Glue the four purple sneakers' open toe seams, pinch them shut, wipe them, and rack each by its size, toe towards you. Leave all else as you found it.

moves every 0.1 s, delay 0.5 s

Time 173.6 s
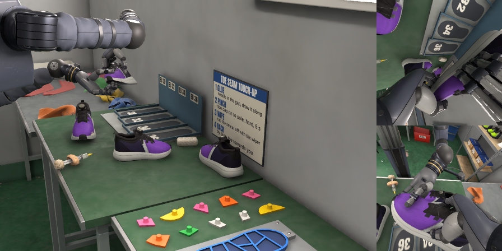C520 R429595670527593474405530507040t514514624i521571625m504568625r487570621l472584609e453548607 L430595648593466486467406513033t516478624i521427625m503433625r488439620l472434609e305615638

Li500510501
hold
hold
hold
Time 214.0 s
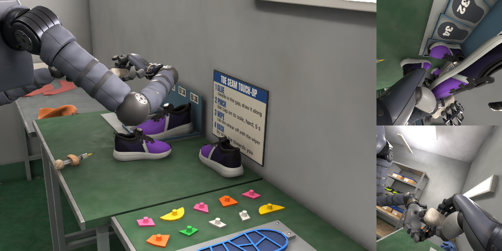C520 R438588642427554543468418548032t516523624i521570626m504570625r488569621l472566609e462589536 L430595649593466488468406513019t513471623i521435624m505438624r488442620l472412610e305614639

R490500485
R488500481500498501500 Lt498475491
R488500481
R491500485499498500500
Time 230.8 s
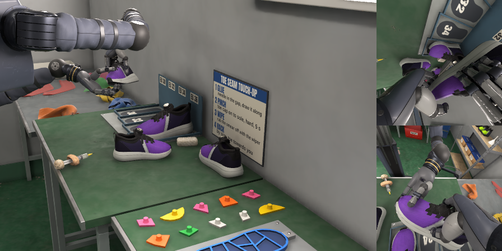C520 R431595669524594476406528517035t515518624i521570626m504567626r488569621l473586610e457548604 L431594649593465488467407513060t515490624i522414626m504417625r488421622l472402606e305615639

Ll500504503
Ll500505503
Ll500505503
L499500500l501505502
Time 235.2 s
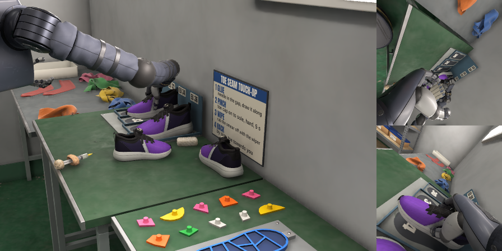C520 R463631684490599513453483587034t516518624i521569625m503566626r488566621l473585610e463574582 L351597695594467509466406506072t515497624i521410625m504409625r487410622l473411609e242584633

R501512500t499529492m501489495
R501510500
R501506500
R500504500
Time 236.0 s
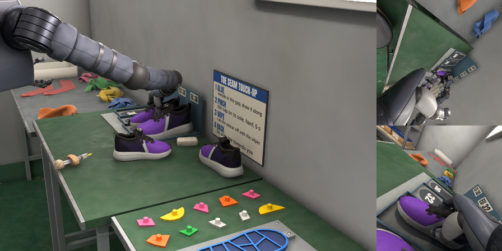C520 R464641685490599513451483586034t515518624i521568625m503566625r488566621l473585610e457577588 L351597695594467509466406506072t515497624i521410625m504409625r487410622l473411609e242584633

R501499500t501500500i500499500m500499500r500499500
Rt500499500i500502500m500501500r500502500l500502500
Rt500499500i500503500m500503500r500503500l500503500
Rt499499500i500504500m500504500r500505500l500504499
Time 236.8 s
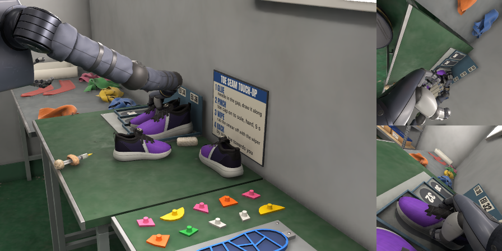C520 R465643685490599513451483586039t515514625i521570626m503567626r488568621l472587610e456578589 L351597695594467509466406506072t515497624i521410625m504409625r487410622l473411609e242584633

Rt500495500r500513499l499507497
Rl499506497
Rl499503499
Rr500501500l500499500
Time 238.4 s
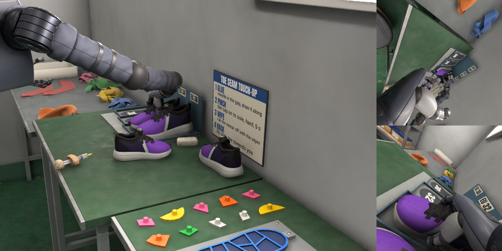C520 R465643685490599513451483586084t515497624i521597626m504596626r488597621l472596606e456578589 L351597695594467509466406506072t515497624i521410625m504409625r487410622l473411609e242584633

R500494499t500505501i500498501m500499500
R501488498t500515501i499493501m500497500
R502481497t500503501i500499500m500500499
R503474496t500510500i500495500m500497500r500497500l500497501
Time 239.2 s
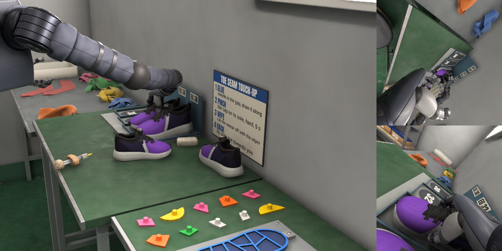C520 R465640684490599513451483586073t515505625i521592626m504594626r488593621l473594607e457577588 L351597695594467509466406506072t515497624i521410625m504409625r487410622l473411609e242584633

R517468474498512501500
R521471468498515501500
R524477463498518501500
R525482461498520501500
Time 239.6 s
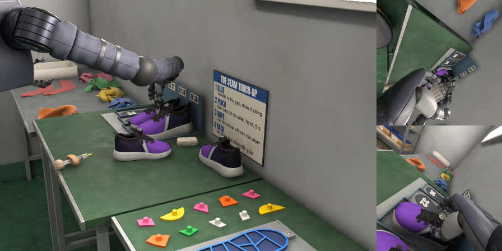C520 R467625682491599514452483586052t516520625i521584626m504590625r488592621l472593608e464572581 L351597695594467509466406506072t515497624i521410625m504409625r487410622l473411609e242584633

R526488459498521501500e511483454
R528493458497522501500e508481455
R529496457497522501500e504484457
R529499457497522501500
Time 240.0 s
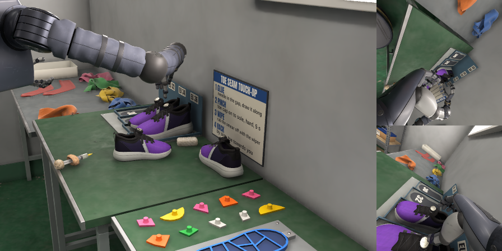C520 R475612670493599513470486594076t515502624i521592625m504592625r488593621l473593608e473566566 L351597695594467509466406506072t515497624i521410625m504409625r487410622l473411609e242584633

R528500456497522501500
R529500456497523501500
R529500457497523501500
R529500457497523500500
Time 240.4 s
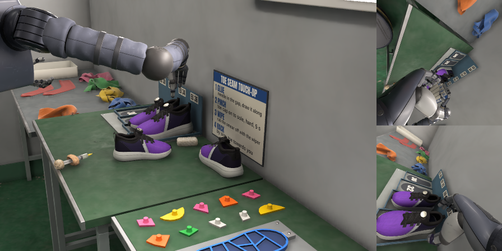C520 R487607652496599511502489599076t515501624i521592625m504592625r488593621l473593608e478559546 L351597695594467509466406506072t515497624i521410625m504409625r487410622l473411609e242584633

R529501457497522500500
R528503458498522501500
R527507459498522501500
R527512460497521500500
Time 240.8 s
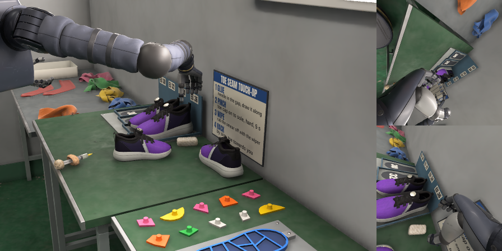C520 R500607633498600508535493594076t515501624i521592625m504592625r488593621l473593608e478554529 L351597695594467509466406506072t515497624i521410625m504409625r487410622l473411609e242584633

R526519461497520500500
R524524464498519501500
R521525468498516501500
R518522474498513500500
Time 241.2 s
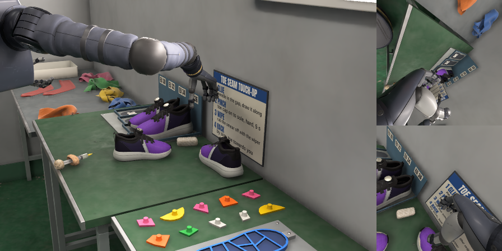C520 R512608614500600505564496577076t515501624i521592625m504592625r488593621l473593608e475548517 L351597695594467509466406506072t515497624i521410625m504409625r487410622l473411609e242584633

R513517481498510500500
R508511488499507500500
R504506494
hold
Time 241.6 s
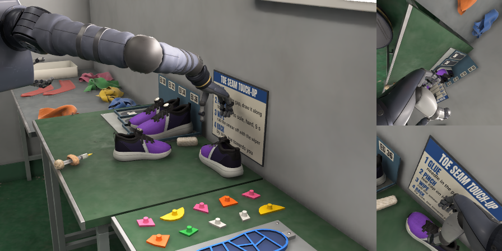C520 R523616598500600502583499556076t515501624i521592625m504592625r488593621l473593608e473546512 L351597695594467509466406506072t515497624i521410625m504409625r487410622l473411609e242584633

hold
hold
R500506501
R500515501
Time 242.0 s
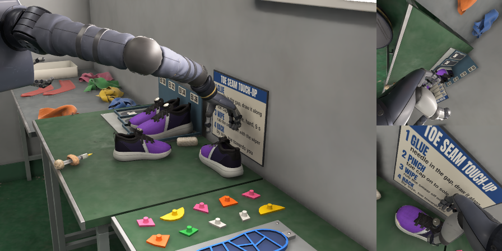C520 R528623591500600500590500544076t515501624i521592625m504592625r488593621l473593608e472547511 L351597695594467509466406506072t515497624i521410625m504409625r487410622l473411609e242584633

R500525500
R500531501
R501533500e502512510
R500532500e503511512
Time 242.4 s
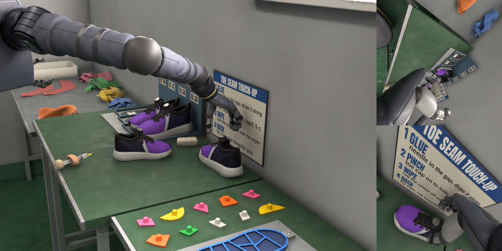C520 R528623590500600500590500544076t515501624i521592625m504592625r488593621l473593608e472547511 L351597695594467509466406506072t515497624i521410625m504409625r487410622l473411609e242584633

R500526500e501511509
R500520500
R500514500
R500509500
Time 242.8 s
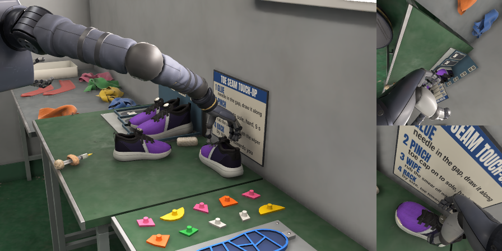C520 R528634591500600500590500544076t515501624i521592625m504592625r488593621l473593608e473551514 L351597695594467509466406506072t515497624i521410625m504409625r487410622l473411609e242584633

hold
hold
R500500500
hold
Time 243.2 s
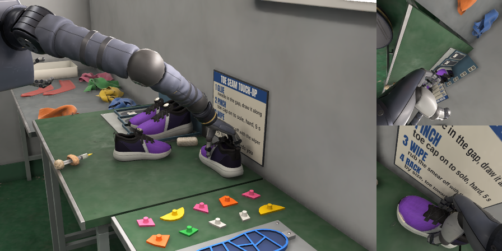C520 R528644591500600500590500544076t515501624i521592625m504592625r488593621l473593608e474556518 L351597695594467509466406506072t515497624i521410625m504409625r487410622l473411609e242584633

Rt500505500i500495500m500496500r500495500l500496501
Rt500506500m500495500l500495501
Rt500506500i500495500r500494500l500494501
Rt500501500i500495500m500495500r500495500l499498500
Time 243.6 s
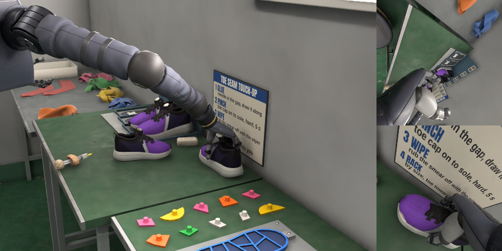C520 R528647591500600500590500544076t515501624i521592625m504592625r488593621l473593608e473557518 L351597695594467509466406506072t515497624i521410625m504409625r487410622l473411609e242584633

Ri500495500m500495500r500495500l499505499
Ri500495500m500495500r500495500l499507498
Ri500495500m500495500r500495500
Ri500500501m500495500r500495500
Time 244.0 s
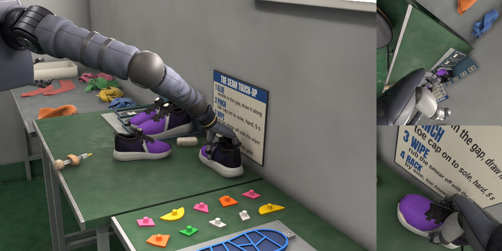C520 R528647591500600500590500544069t515505624i521589625m504589625r488589621l473588610e473557518 L351597695594467509466406506072t515497624i521410625m504409625r487410622l473411609e242584633

Ri500501500m500495500r500495500
Rm500495500r500495500
Rt500502500m500500499r499500500
Rt500515500i500495500m500498499r500499500l500501500
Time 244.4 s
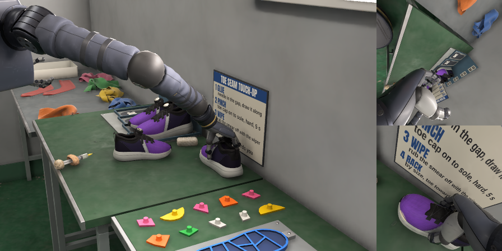C520 R528647591500600500590500544063t515505624i521584625m504583625r488582621l473588610e473557518 L351597695594467509466406506072t515497624i521410625m504409625r487410622l473411609e242584633

Rt501528498i500488499m500495499r500498500
Rt502535495i500484498m500491498r501496500
Rt501532495m500490498r500495499l500499500
Rt501532494i499482497m500487497r500494499
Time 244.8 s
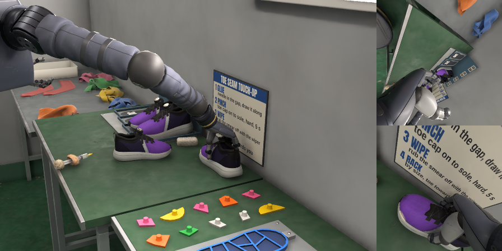C520 R528647591500600500590500544062t515504624i521584625m504578626r488578621l473589609e474557518 L351597695594467509466406506072t515497624i521410625m504409625r487410622l473411609e242584633

Ri499481497r500494499
Rr501494499l500498500
Ri500484498r501495499
R499498500
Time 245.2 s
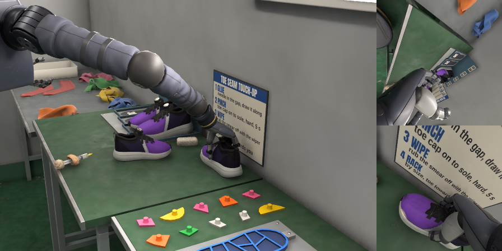C520 R528647591500600500590500544055t516510625i521582625m504579625r488579622l473590609e473557518 L351597695594467509466406506072t515497624i521410625m504409625r487410622l473411609e242584633

R499495500t500526495r500495500l500498500
R500491500t500529493i500481497m500486498
R498486502499498500500
R494481505499496500500t501529492i499481496m500487497r500495499l500499500
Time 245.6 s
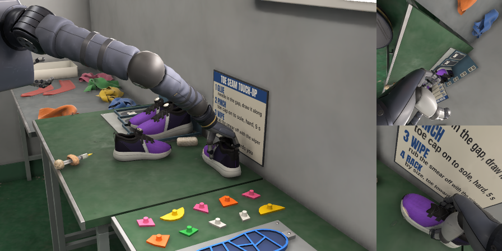C520 R528647591500600500590500544047t516514624i521578625m504575625r488575621l473587609e473557518 L351597695594467509466406506072t515497624i521410625m504409625r487410622l473411609e242584633

R487477511499491500500
R481476516498487499500t502529492i499484496r500495499l500499500
R473478523496481499500
R468479528495477500500
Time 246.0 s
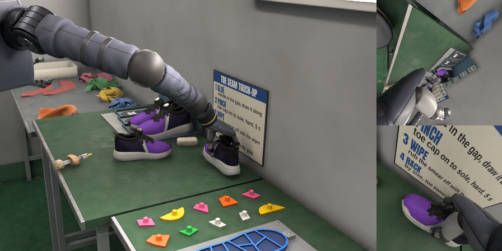C520 R528644591500600500590500544041t515518624i521575625m504572625r487572621l473585609e473556518 L351597695594467509466406506072t515497624i521410625m504409625r487410622l473411609e242584633

R464480531495475500500
R463480532495474500500
R463481532495474500500t501524493r501496500l500499500
R462481532495473500500t501527492i500482496m501487497 L500499499
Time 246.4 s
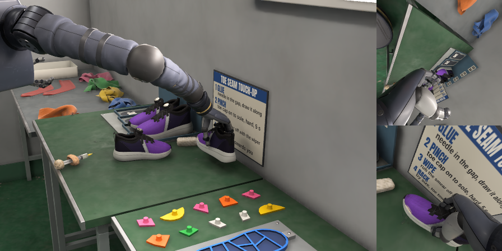C520 R522635596501600497582501558035t515520624i520573625m504569625r487569621l472584609e474552516 L351597695594467509466406506072t515497624i521410625m504409625r487410622l473411609e242584633

R462481531495473500500e506501519 L505500496
R463481532495474500500r500496499l500499500e507500523 L511501492500501500500
R463481532495474500500 L518501487
R462481531495474500500 L525502482500502500500
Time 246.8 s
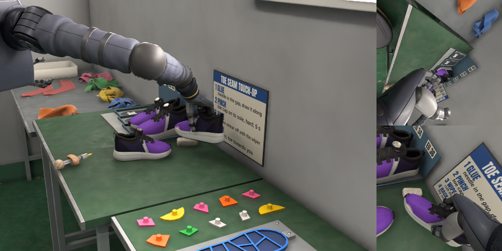C520 R507627609504599490555506583033t516523623i520572625m504568625r487568621l472583609e475552518 L351597695594467509466406506072t515497624i521410625m504409625r487410622l473411609e242584633

R462481531495473500500 L532502477500503500500
R463481531495473500500 L537503473499503501500
R463481532495474500500 L539503471500503501500
R462481532495474500500 L539503471500504500500e520513515
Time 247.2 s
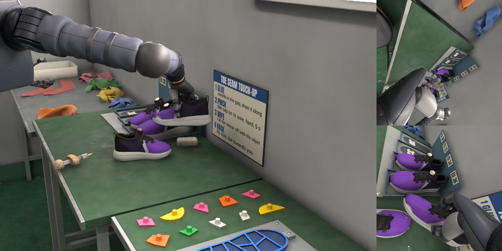C520 R491619622509598485519513597031t515522624i521569625m504566625r488566621l472582609e477552526 L354597693594467509466406506072t515497624i521410625m504409625r487410622l473411609e243584634

R462481531495474500500 L539503471500504500500e525521510
R462481530495474500500 L539503471500504500500e529526505
R462481531495474500500 L539503471500504500500
R462481531495474500500 L540503471500503501500
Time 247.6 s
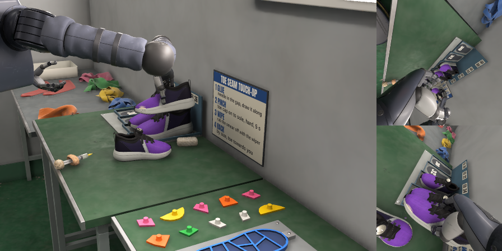C520 R475611636516597482479521596030t515522624i521569625m504566625r487565621l472582609e479554540 L369598682594467505467406507072t515497624i521410625m504409625r487410622l473411609e246585639

R462481531495474500500 L540503471500503501500
R463481530495474500500e481489551 L538503472500503500500
R467483526496477499500t500528491l500499500e480487546 L534503475500503500500
R472486521496481499500e481489536 L528502478500503501500
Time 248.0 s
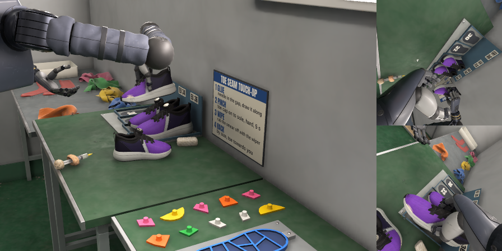C520 R461604647522596482449527582030t515522624i521569625m504566625r487565621l472582609e478554560 L384600672594467501467406509072t515497624i521410625m504409625r487410622l473411609e256593644

R480490516497486500500 L521502483
R487493511499491500500 L514501489500501500500
R494496505500496500500 L507500495500501500500
R498498501 L502500498
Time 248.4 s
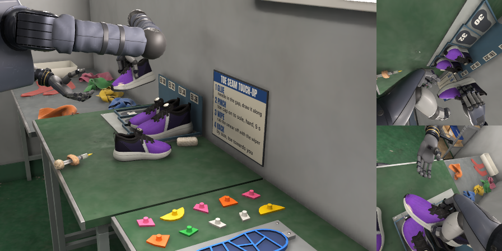C520 R443595662529595485419533550030t515522624i521569625m504566625r487565621l472582609e472551582 L403601658594466496467406511072t515497624i521410625m504409625r487410622l473411609e272606640

hold
R500499499500500500500
L500500500
L505498501500501500500
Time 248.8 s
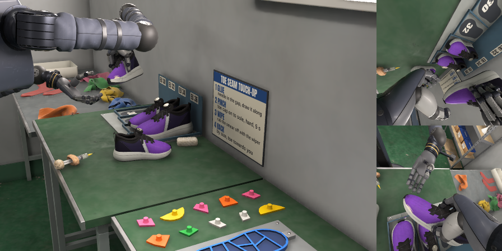C520 R436592668532594488412534533030t514522624i521569625m504566625r487565621l472581609e465548595 L411602652594467494468406511072t515497624i521410625m504409625r487410622l473411609e283611637

L511496501500502499500
L519494501500503498500
R500500500 L525492501500504498500
L527491501501504498500
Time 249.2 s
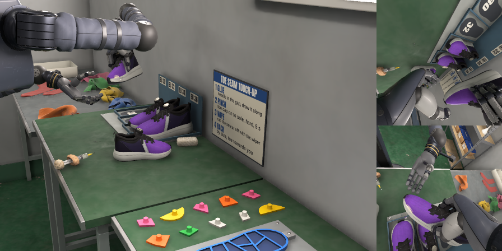C520 R435591669532594488412535532030t514522624i521569625m504566625r487565621l472581609e464547595 L411602651594467493468406512072t515497624i521410625m504409625r487410622l473411609e283612637

Rt502528492l500499500 L526491500501504498500
L522492499
R499499500 L517493498
L512495498
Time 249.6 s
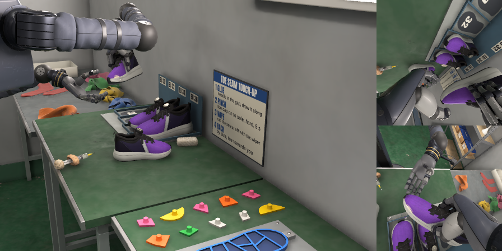C520 R435591669532594488412535532030t514522624i521569625m504566625r487565621l472581609e464547595 L417600652593465490467407513072t515497624i521410625m504409625r487410622l473411609e288612640

L507497499
L503498499
L501499500
hold
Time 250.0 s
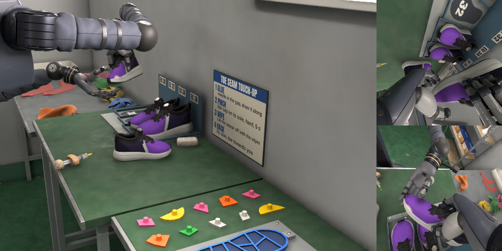C520 R435591669532594488412535532030t515523624i521569625m504566625r487565621l472580609e464547595 L428596652592463486465407513072t515497624i521410625m504409625r487410622l473411609e299612644

hold
Lt500494500i500506500m500504500r500504500l499502500
Lt500493500m500505500l499503500
Li500506500m500505500r500505500l499502500
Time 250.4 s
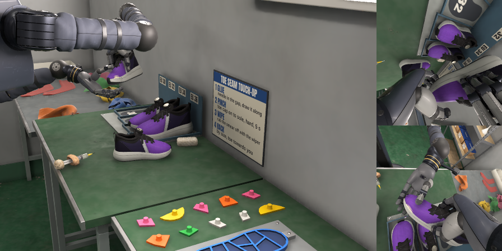C520 R435591669532594488412535532030t515523624i521569625m504566625r487565621l472580609e464547595 L431595651592464486465407513072t515497624i521410625m504409625r487410622l473411609e303612644

Lt500494500i500506500m500505500r500505500l499499499
Lt500495500i500506500m500505500r500505500l499497498
Lt500495500i500505500m500505500r500505500l499496498
Lt500496500i500505500m500505500r500505500l499492498
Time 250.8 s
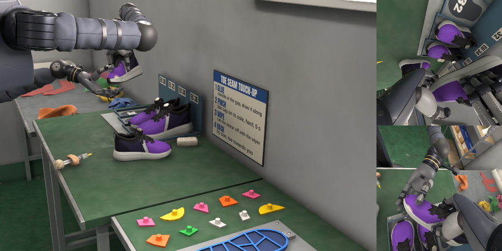C520 R435591669532594488412535532030t515523624i521569625m504566625r487565621l472580609e464547595 L431595651592464486465407513067t515494624i521413625m504411625r487411622l473414610e304612644

Lt500496500i500505500m500505500r500505500
Lt500496500i500505500m500505500r500505500
Lt500496500i500504500m500505500r500505500l500497499
Lt500501500i500499500m500505500r500506500
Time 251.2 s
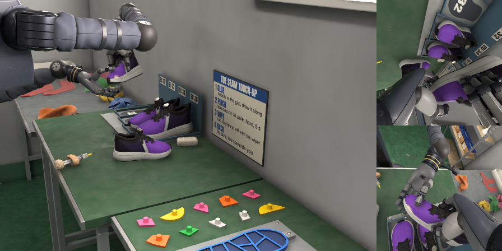C520 R435591669532594488412535532030t515523624i521569625m504566625r487565621l472580609e464547595 L431595651592464486465407513053t515487624i521420625m504417625r487417622l473418611e304612644

Lm500505500r500506500
Lm500505500r500506500
Lm500505500r500506500
Lt500499500m500499500r500501500
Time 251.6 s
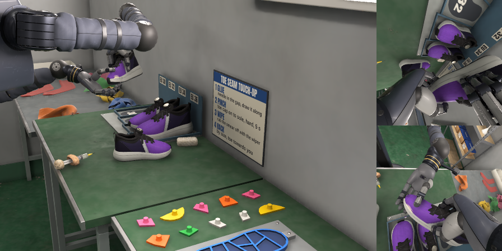C520 R435591669532594488412535532030t515523624i521569625m504566625r487565621l472580609e464547595 L431595651592464486465407513045t515484624i521425625m504423625r487423622l472410609e304612644

Lt501485498i500507499m500502499
Lt502472494i500514498m500506498l500501500
Lt503465490i500518496m500510497
Lt504468491
